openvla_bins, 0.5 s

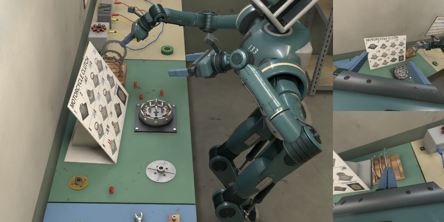R -190 -296 2032, -73 56 40, 0 -58 81, 1. L 47 -146 1477, -84 1 55, 48 -48 74, 110. Base. Camera 1236, 3 -77 -63

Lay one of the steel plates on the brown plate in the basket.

191 88 78 75 127 124 1 128 128 128 128 128 128 255 128 128 128
